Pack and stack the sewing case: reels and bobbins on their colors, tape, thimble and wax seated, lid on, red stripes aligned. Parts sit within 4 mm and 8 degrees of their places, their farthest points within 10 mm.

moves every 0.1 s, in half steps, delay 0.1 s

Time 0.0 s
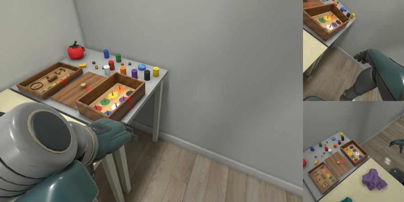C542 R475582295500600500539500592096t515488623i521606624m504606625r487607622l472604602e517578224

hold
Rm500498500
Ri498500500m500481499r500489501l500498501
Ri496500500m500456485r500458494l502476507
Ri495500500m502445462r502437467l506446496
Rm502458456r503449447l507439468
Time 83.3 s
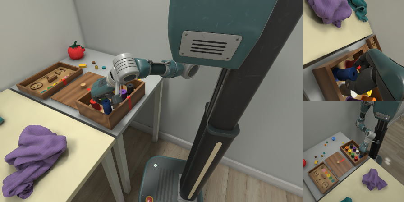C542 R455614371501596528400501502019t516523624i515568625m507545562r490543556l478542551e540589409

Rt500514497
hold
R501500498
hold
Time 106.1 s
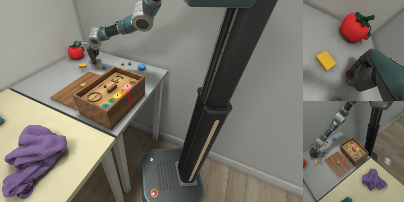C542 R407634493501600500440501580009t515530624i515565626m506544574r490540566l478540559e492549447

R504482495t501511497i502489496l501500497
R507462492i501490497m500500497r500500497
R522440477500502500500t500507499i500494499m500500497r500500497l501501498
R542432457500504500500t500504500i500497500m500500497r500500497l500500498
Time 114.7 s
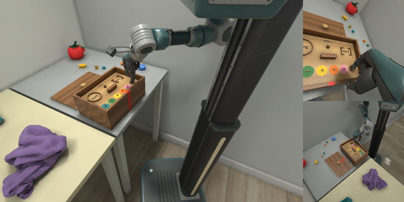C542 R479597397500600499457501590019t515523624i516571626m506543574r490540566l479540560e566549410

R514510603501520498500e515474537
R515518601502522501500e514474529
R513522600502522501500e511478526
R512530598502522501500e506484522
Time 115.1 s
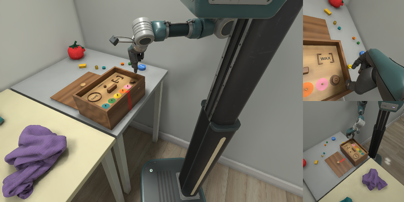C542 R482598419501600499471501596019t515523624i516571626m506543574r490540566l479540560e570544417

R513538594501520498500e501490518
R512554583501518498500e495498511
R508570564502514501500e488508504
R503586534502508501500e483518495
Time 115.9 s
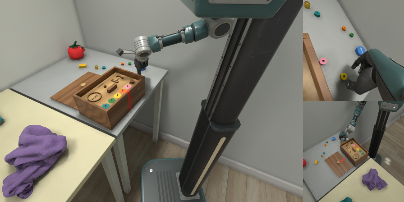C542 R486624443501600499488501599019t515523624i516571626m506543574r490540566l479540560e566545419

R501512498
hold
hold
R499508497
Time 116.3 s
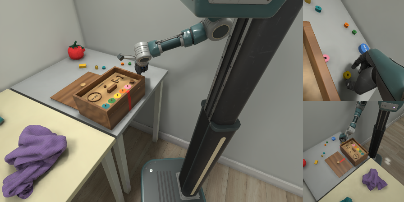C542 R486628443501600500488501599019t515523624i516571626m506543574r490540566l479540560e565547417

R499518497t500503500i500497500
R497522497t500505500i500495500
R498520499i500495500
R500514500t500504500i500494500
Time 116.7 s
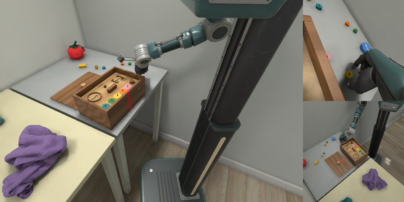C542 R486631443501600500488501599016t515525624i516569626m506543574r490540566l479540560e564548417

R500508500t500504500i500494500
R499504497i500494500
Rt500499500i500498499
Rt500503499i500494498l500500499
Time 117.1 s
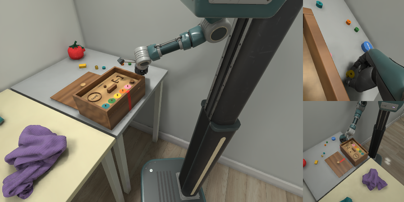C542 R486633443501600500488500599009t515529624i515563626m506543574r490540566l479540560e563548416

Rt500508498i501491497m500500497r500500497l500500497
R501496498t501512497i502489497
R501478498m500500497r500500497
R498454499t501512497m500500497r500500497l501501498e512486518
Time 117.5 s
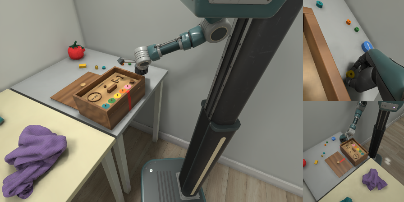C542 R486633443501600500488501599008t515529624i516561625m506543572r490540564l479540557e563548416

R498426499m500500497l501501498e519478523
R499406497m500500497r500500497l501501498e523472522
R496396488500498500500i501489497m500500497r500500497l500500498e520474519
R491398475501496498500e514482514
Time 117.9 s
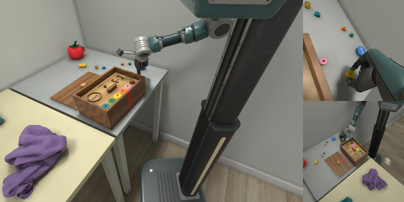C542 R486620443501600500488501599007t515530624i516561625m506543569r490540561l479541555e567544419

R480418444501492498500m500500497r500501497l500500498e499500502
R469442416500488500500e484516491
R462462398500484500500m500500497l500501498
R460474393500482500500
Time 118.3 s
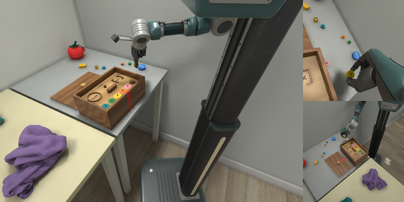C542 R482603433501600500483500599007t515530624i516561626m506544565r490541558l479541553e568544420

R460484393500484500500m500501498r499501499
R460494391498484499500e455540467
R460502391498482499500e452538465
R462508392500482500500e454536460
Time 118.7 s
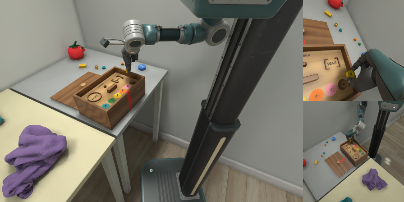C542 R474599411501600500472500596008t515530624i515561626m506544563r490542556l478541551e560552413

R463520396500484500500e456532454
R468532405500486500500e460526455
R477542434498490499500
R488544465
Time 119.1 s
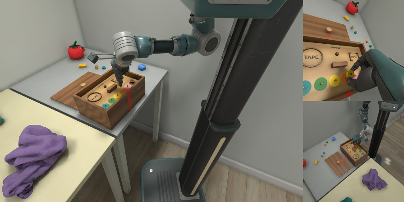C542 R467602390501600501460500592008t515530624i515561626m506545563r490542556l478542551e551559404

R496528488499498502500
R500510496
hold
hold
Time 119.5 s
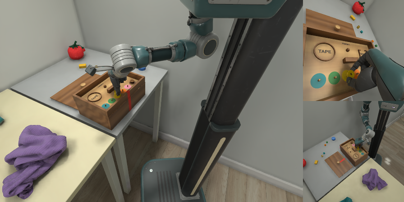C542 R465608385501600500458500591008t515530624i515561626m506545563r490542556l478542551e549560401

R501500498
R501502498e493500517
R500506500e489500521
R500510500e491500518
R501512498e494500508
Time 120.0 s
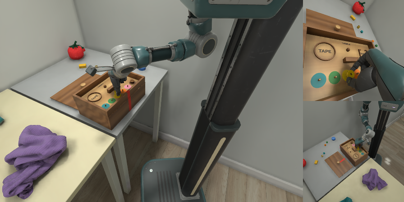C542 R465609386501600500458500591008t515530624i515561626m506545563r490542556l478542551e548560404

R502512496e494500508
R501510498e494500508
R501508498
hold
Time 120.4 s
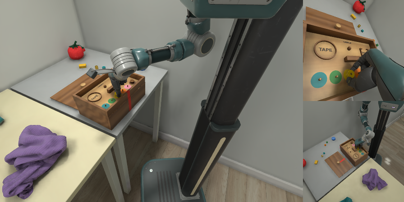C542 R465611386501600500458500591008t515530624i515561626m506545563r490542556l478542551e547560405

hold
hold
Rt500506498i501493498
R499502497t500501500i500499500
Rt500499500i500501500
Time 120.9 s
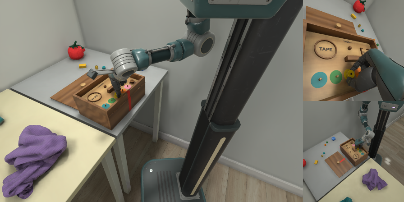C542 R465612386501600500458500591008t515530624i515561626m506545563r490542556l478542551e547560405

Rt500499500i500501500
R501500498t500498500i500502500
Rt500498500i500502500
Rt500495500i500507500m500499503r500499502l500499501
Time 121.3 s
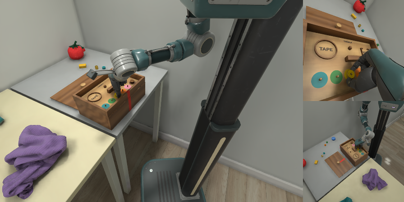C542 R465612385501600500458500591011t515528624i515563626m506545563r490542556l478542551e547560405

Rt500497500i499508499m500500504r500499504l501497503
Ri500505499m500498506l501498505
R502500501i500501500m500499507r500499506l500500504
Ri500499500m500500506l500500503
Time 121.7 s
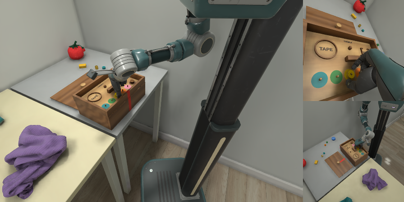C542 R465612385501600500458500591018t515525624i515570625m506544567r490541560l479539554e547560405

Rm500501505r500500504
Ri500499500m500500502r500500502l500500502
Rm500500502r500500502
R501490498l501500502
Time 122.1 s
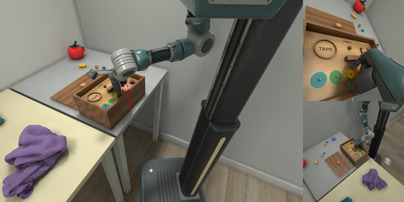C542 R465612386501600500458500591017t515524624i515570625m507543573r490540565l478539558e547560406

R500472500l501500501
R493454517t500499500i500501500
R482444544
R470448574e480492548
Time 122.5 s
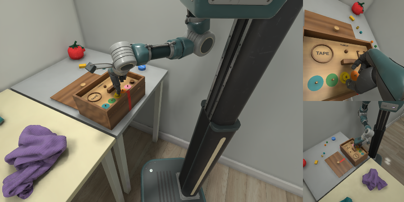C542 R464606388501600500458500591018t515524624i515570625m507543574r490540566l479539559e547559406

R462462593t500499500e478488560
R456478601500498500500e477484562
R458492604e479484556
R457500605e480482554
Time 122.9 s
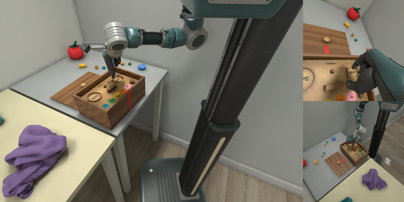C542 R456599408501600500458501591019t515523624i515571625m507543574r490540566l479539559e543557417

R457506605e479480552
R458510604
R459516604
R460520603
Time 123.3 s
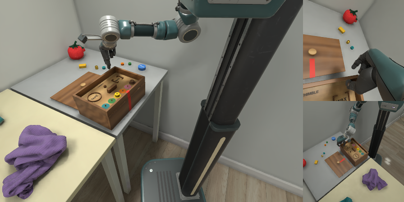C542 R447601430501600499458501591019t515523624i515571625m507543574r490540566l479539559e538554427

R458524602502498501500e471482540
R459530600e465482538
R461536601e461484532
R462542597500500500500
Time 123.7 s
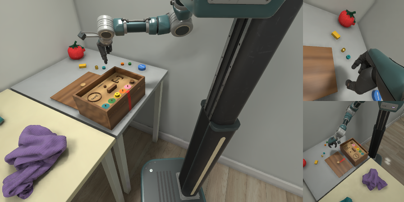C542 R438607451502600500457501590019t515523624i515571625m507543574r490540566l479539559e532550435

R463546595
R464554587
R467564580
R478568560
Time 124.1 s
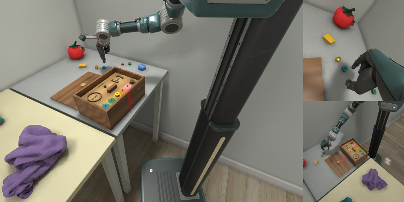C542 R430618471502600499457502590019t515523624i515571625m507543574r490540566l479539559e522549438

R488562534
R497544512502498501500
R500520500
hold
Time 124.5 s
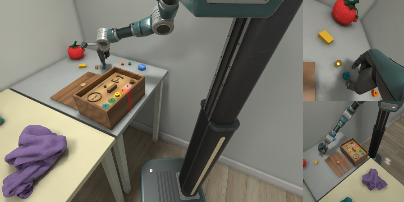C542 R427629478502600500456501590019t515523624i515571625m507543574r490540566l479539559e513550437

hold
hold
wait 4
R503508497
R503518497t500503500i500497500
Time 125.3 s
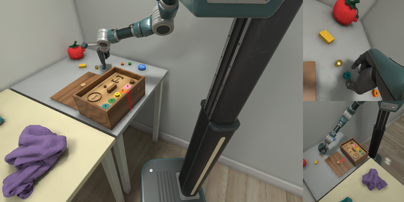C542 R427629478502600500456501590019t515523624i515571625m507543574r490540566l479539559e513550436

R503522497t500505500i500495500
R503518499i500495500
R503512499t500504500i500495500
R503506499t500504500i500495500
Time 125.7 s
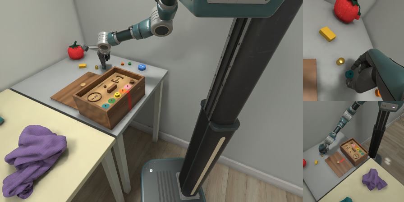C542 R427633478502600500456501590013t515527624i515567626m507543574r490540566l479539559e512551435

Rt500504500i500495500
Rt500504500i500494500
Rt500501499i500497499
Rt501505498i501493497m500500498r500500499l500500499
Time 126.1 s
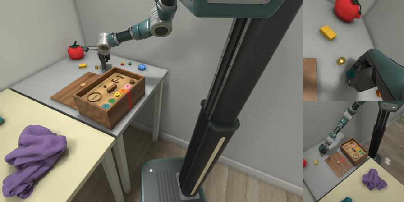C542 R427634478502600500456501590008t515530625i515563626m507543574r490540566l479539559e511551434

R502498496t501510497i502490496m500500497r500500497l500500497
R502482496t501512497i502490497
R502462494m500500497r500500497
R508440481m500500497r500500497l501501498e530488521
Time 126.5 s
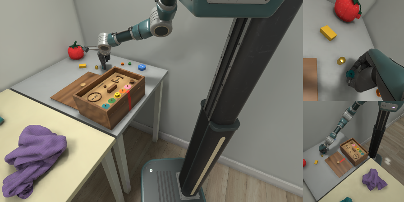C542 R427633477502600500456501590007t515530624i516561625m507543572r490540564l479539557e512551435

R513428458t501510497m500500497l501501498e542490519
R518426436i501489497m500500497r500500497l501501498e546496510
R521434418m500500497r500500497l500500498e544502499
R523442406e539506490
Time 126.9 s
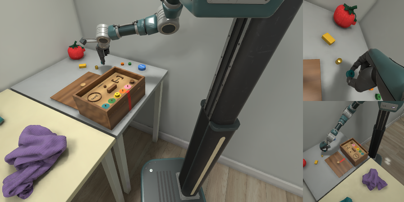C542 R429620470501600500456500590007t515531624i516562625m507544568r490540561l479540554e520549438

R525450402m500500497r500501497l500500498e533510483
R526458400e529512477
R526462398e523514475
R526466398m500501498r500501499l500501499e518516471
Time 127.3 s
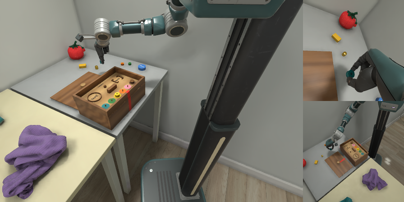C542 R434609451501600500456500590007t515531624i515561625m507544565r490541557l479540552e528551434

R527468397e515518467
R527472397e512518466
R527476397r499502499e509520463
R528480395e505520457
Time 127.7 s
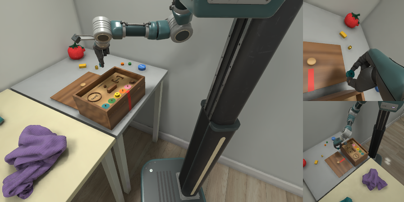C542 R439602430501600500456500590007t515531624i515561625m507545563r490541557l478541551e531555428

R526480394e502520453
R526484394e501520451
R528488395e500520448
R529492393e499520445
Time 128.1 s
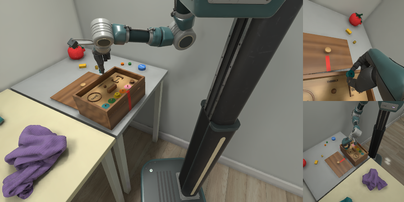C542 R445598409501600500456500590007t515531624i515561625m507545563r490543556l478541551e532559418

R527498392e500518442
R527506392e501516440
R528514395e501512440
R527526403e504510443
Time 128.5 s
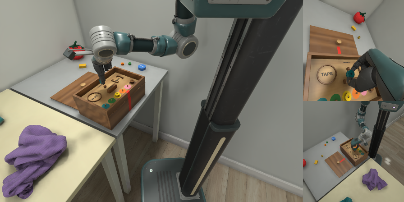C542 R451597387501600500456500590007t515531624i515561625m507545563r490543556l478541551e532563406

R524536415e506508448
R515544441e507504466
R508544471e506500485
R504530491
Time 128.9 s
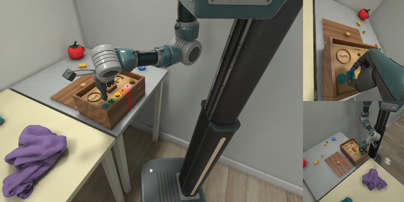C542 R456604370501600501456500590007t515531624i515561625m507545563r490543556l478541551e533565396

hold
hold
hold
R501500498
R501502498
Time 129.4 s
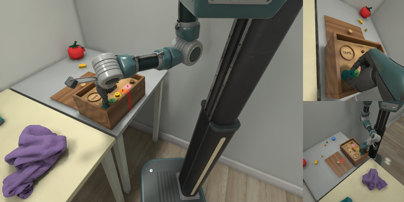C542 R456608369501600500456500590007t515531624i515561625m507545563r490543556l478541551e534564395

R499506497
R501510498
R501512498
R503512499
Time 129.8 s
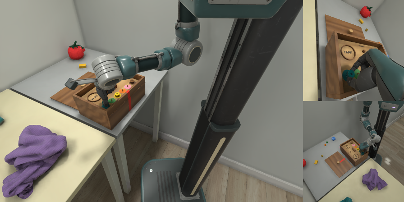C542 R456609369501600500456500590007t515531624i515561625m507545563r490543556l478541551e534564395

R501510498
R501506498
hold
hold
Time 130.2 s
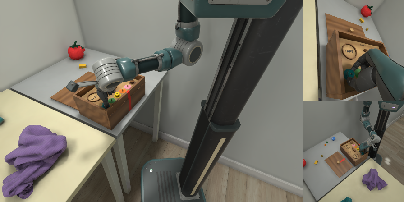C542 R456611369501600500456500590007t515531624i515561625m507545563r490543556l478541551e534564395

R502502501t501506498i501494498
Rt500501500i500499500
R502502501t500499500i500501500
Rt500499500i500501500
Rt500498500i500502500
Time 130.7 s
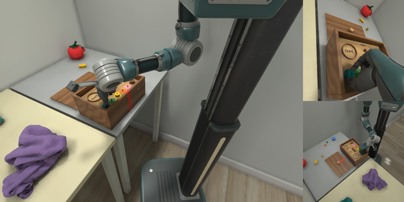C542 R456612369501600500456500590010t515529624i515563626m507545563r490543556l478541551e534564395

Rt500498500i500503500
Rt500495500i500506500m500500502r500498502l500499502
Rt500497500m500497504r500499504l501497503
R501486498m500498508r501497504l501498505
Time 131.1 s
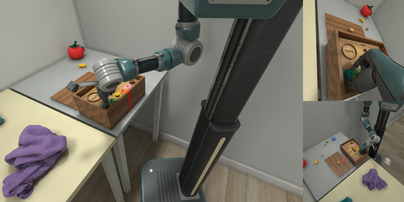C542 R456612369501600500456500590015t515526624i515567626m507545564r490542557l478541552e534564395

R501468503502502501500m499499507r500499506l500499503
R501452524502504501500t500498501i499502500m499501506r500500504l500500502
R501442555500508500500m500500502r500500504l500500502
R503448583500512500500t500499500i500501500m500501502e505494545
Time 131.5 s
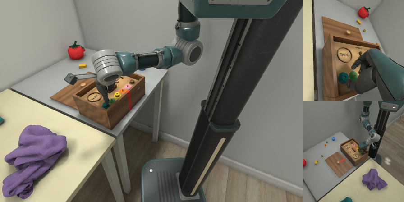C542 R456605372501600501458500591018t515524624i515570626m506543572r490541563l478539556e534564396

R502462600500516500500m500501502r500500502l501500502e507490552
R501476608500518500500r500500502l501500502e515488543
R502484611500518500500e527490520
R504494612502518501500
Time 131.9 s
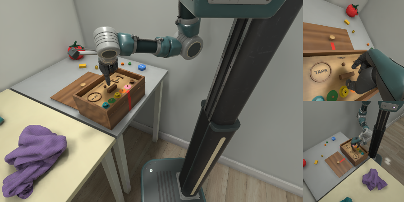C542 R455598394501600500468501595019t515524624i515571626m506544574r490540566l479539559e536562405

R504498612502518501500
R501502615502518501500
R501506615503518499500
R501510613503518499500e501486539
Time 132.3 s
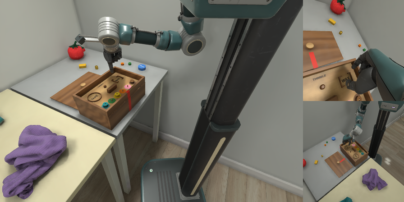C542 R455598418501600500481500598019t515523624i515571626m506544574r490540566l479539559e540560410

R502514611500518500500e499486540
R502516611500518500500e497486538
R502520611502518501500e493490534
R501522608502516501500e487490531
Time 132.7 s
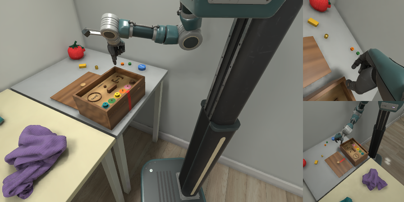C542 R455601441502600500494501600019t515523624i515571626m506544574r490540566l479539559e540558418

R501526608502516501500e483492530
R502530607502518501500e478492528
R502536607502518501500e473492528
R502540605500516500500e467492528
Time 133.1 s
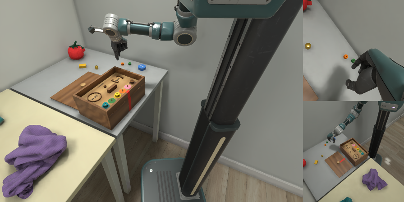C542 R455607464502600500506500600019t515523624i515571626m506544574r490540566l479539559e536556424

R501546602500516500500e461492527
R503556594502514501500e456492523
R503564583502514501500e451494519
R503564557502510501500
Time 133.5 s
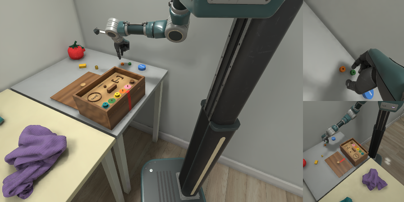C542 R455618485502600499517500599019t515523624i515571626m506544574r490540566l479539559e529554429

R501558529
R501538507
R501516498
hold
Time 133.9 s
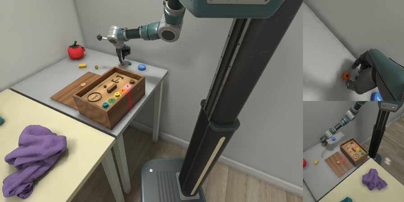C542 R455628491502600500520500598019t515523624i515571626m506544574r490540566l479539559e522554430

hold
R502508496
R500520496t500502500i499496500
R500524496t501505500i500494500
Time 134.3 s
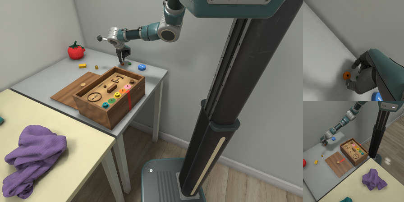C542 R456630491502600500520500598019t515524624i515571626m506544574r490540566l479539559e521555430

R502520496t500504500i500494500
R503514499t500504500i500493500
R503506499t500504500i501494500
Ri501493500
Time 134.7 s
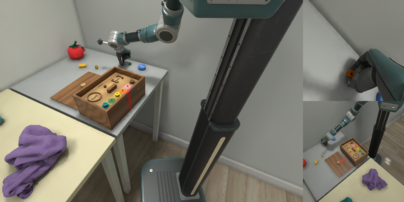C542 R455633491502600500520500598010t515528624i515564626m506544574r490540566l479539559e519555429

R501502498t500501500
Rt500503499i500494498m500500499r500500499
Rt500508498i501490497m500500497r500500497l500501498
R502498496t501512496i502488495l501500497
